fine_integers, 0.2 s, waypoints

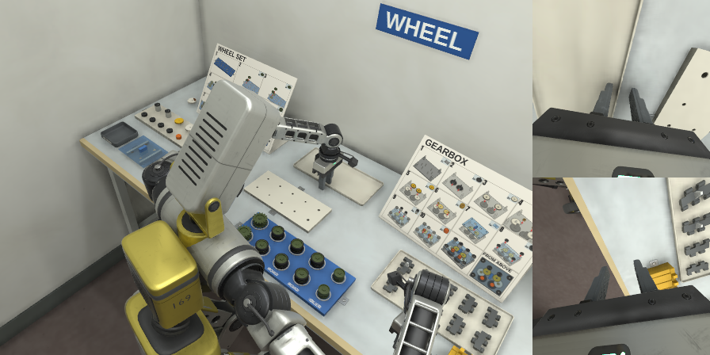R 312 -413 121, 0 0 -100, 100 5 0, 44. L 594 151 16, 0 0 -100, -98 -20 0, 30. Base. Camera -215 -588 1045, 44 59 -68, 80 -60 0
31191,-41343,12106,-21695,-22697,-41,4374,59377,15097,1597,24320,-19836,-14,3035,0,0,0

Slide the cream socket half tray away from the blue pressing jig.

31227,-41339,12127,-21685,-22688,-54,4374,59376,15097,1597,24322,-19840,1,3043,-1,4,-1
